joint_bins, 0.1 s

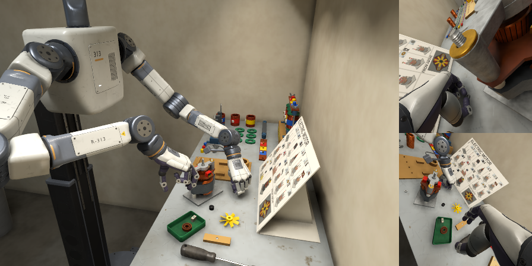R joints 41 65 -64 128 42 -57 36, 438 -200 183, -2 -2 -100, 87 50 -3, 54, tips 15 12 124, 24 82 126, 6 81 126, -10 40 66, -21 39 59. L joints 35 17 -49 64 58 -47 -42, 590 65 -2, 6 3 -100, -46 89 0, 0, tips 18 -35 106, 19 -55 107, 6 -44 71, -10 -40 63, -21 -39 57. Torso joints 906. Base. Camera 668 -846 644, -22 89 -39, 97 24 -1

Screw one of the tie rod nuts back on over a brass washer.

128 128 128 128 128 128 128 144 128 128 128 128 128 128 128 128 128 128 128 128 128 128 128 128 128 128 128 128 128 128 0 128 128 128 128 129 128 128 128 127 128 128 128 128 128 128 128 128 128 128
